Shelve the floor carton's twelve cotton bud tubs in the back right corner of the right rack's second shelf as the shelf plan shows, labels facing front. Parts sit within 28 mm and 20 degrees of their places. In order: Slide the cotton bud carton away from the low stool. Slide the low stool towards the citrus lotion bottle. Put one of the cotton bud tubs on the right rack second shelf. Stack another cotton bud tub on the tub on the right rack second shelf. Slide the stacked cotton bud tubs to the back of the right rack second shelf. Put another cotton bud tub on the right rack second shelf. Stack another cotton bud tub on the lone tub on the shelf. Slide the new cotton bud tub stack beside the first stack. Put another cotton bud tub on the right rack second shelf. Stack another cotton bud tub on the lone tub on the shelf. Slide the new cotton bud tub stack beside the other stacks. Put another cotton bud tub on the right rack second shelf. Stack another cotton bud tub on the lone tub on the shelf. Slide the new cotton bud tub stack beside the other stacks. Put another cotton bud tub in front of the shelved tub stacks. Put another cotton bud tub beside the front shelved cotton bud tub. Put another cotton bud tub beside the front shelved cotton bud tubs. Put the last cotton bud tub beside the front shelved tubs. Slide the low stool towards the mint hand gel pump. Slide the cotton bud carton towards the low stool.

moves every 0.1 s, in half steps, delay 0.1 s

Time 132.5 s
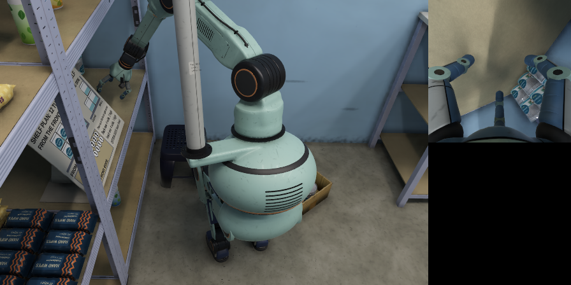C542 R394715573448585508420448529097t500443647i549528646m451528647e472599532

R630524495455556491500
R628540501456560494500
R620556505459560496500
R614568503463556494500
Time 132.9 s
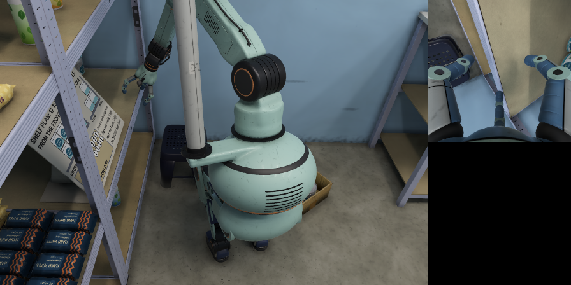C542 R422722572454589501439468573097t500443647i549528646m451528647e483592537

R610572503470552491500
R610576498472550491500
R608578494475546490500
R604576489476544489500
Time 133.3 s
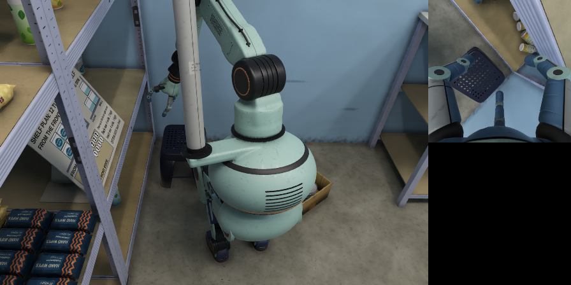C542 R446738572458591497473490596097t500443647i549528646m451528647e490599545

R605576485476544489500
R606574481479542488500
R607574479480542486500
R606570476482544488500
